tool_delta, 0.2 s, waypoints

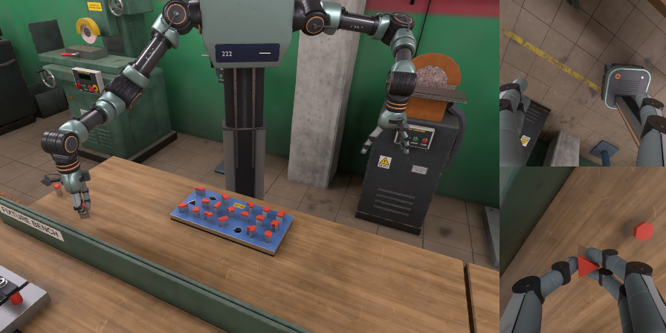R -528 653 789, 0 100 0, -30 0 95, 6, tips 0 -12 145, 12 12 146, -12 9 147. L 476 539 979, 0 100 0, -100 0 -8, 126, tips 0 75 145, 12 -74 147, -12 -74 147. Base. Camera 730, 0 53 85, 100 0 0

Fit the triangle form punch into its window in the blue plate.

R337497466499501427494t500510496i500491496m500492496 L499499500500500500500 B500500500
